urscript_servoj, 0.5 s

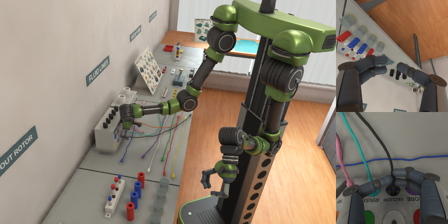R joints 5 18 72 -39 -100 -69, 556 -339 892, 8 -4 -100, 48 88 0, 2, tips 0 -8 125, 12 10 130, -12 12 131. L joints 15 -17 142 -30 -97 -95, 399 337 1088, 47 -6 -88, -16 97 -15, 17, tips 0 18 129, 12 -16 130, -12 -16 130. Torso joints 758. Base. Camera 865 930 1895, -35 -77 -53, -93 37 7
servoj([0.0944, 0.3063, 1.2602, -0.6800, -1.7531, -1.1978]) # right
rq_move(251) # right
set_thumb([0.000, -0.008, 0.125]) # right
set_index([0.012, 0.010, 0.130]) # right
set_middle([-0.012, 0.012, 0.131]) # right
servoj([0.2656, -0.2898, 2.4732, -0.5204, -1.6884, -1.6600]) # left
rq_move(220) # left
set_thumb([0.000, 0.018, 0.129]) # left
set_index([0.012, -0.016, 0.130]) # left
set_middle([-0.012, -0.016, 0.130]) # left
set_torso([0.758])
set_base([0.000, 0.000, 0.0000])

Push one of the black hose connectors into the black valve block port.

servoj([0.1271, 0.4293, 1.0766, -0.6637, -1.7291, -1.1928]) # right
rq_move(255) # right
set_thumb([0.000, 0.010, 0.111]) # right
set_index([0.012, -0.008, 0.118]) # right
set_middle([-0.012, -0.008, 0.118]) # right
servoj([0.2584, -0.2838, 2.4673, -0.5253, -1.6928, -1.6567]) # left
rq_move(219) # left
set_index([0.012, -0.017, 0.130]) # left
set_middle([-0.012, -0.017, 0.130]) # left
